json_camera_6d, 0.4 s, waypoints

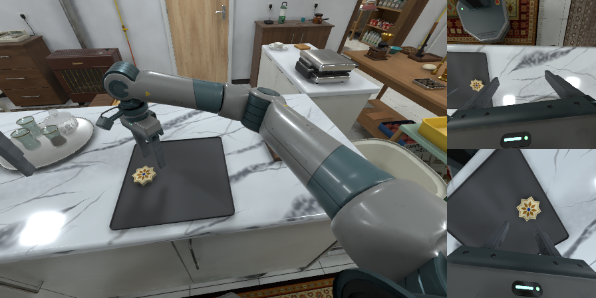R -228 30 604, 0 72 70, -80 -41 43, 69. L -492 58 386, 0 72 70, -96 20 -21, 128. Base. Head -17 44. Camera 1414, 0 -72 -70
{"right": {"position": [-0.228, 0.030, 0.604], "rotation": [-0.598, 0.560, -0.574, -0.802, -0.414, 0.431], "gripper": 0.069}, "left": {"position": [-0.492, 0.058, 0.386], "rotation": [0.292, 0.668, -0.685, -0.956, 0.203, -0.210], "gripper": 0.128}, "base": [0.000, 0.000, 0.000], "head": [-0.296, 0.770]}

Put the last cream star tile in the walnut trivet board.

{"right": {"position": [-0.252, 0.047, 0.614], "rotation": [-0.604, 0.553, -0.574, -0.797, -0.422, 0.431], "gripper": 0.069}, "left": {"position": [-0.491, 0.057, 0.386], "rotation": [0.292, 0.668, -0.685, -0.956, 0.202, -0.210], "gripper": 0.128}, "base": [0.000, 0.000, 0.000], "head": [-0.295, 0.771]}
